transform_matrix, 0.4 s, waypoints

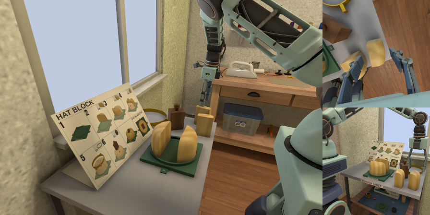R 377 -413 147, 6 -3 -100, -6 -100 3, 74. Base. Camera 249 442 496, 36 -83 -43, -91 -41 2
matrix: 0.996 -0.063 0.062 0.377 -0.061 -0.998 -0.030 -0.413 0.063 0.026 -0.998 0.147; gripper: 0.074
base: 0.000 0.000 0.000

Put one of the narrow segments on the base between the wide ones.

matrix: 0.991 -0.134 0.006 0.372 -0.134 -0.991 0.003 -0.416 0.006 -0.004 -1.000 0.063
